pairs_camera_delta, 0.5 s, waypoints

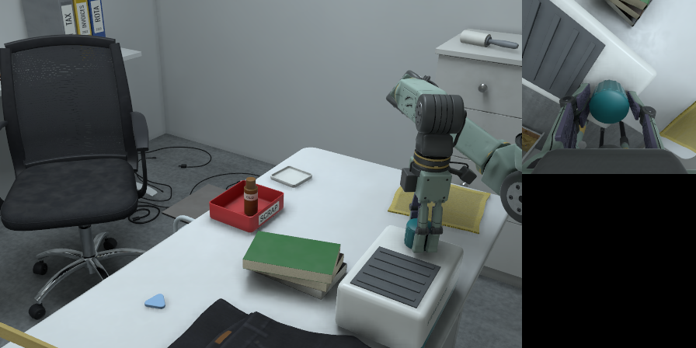R 306 116 1046, -1 90 44, -5 -44 89, 61. Base. Camera 694, 1 -90 -45

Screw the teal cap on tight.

position x=+0 y=+0 z=+0 rotation rx=+0.6 ry=-25.8 rz=-12.6 | base forward=+0 left=+0 turn_left=+0.0
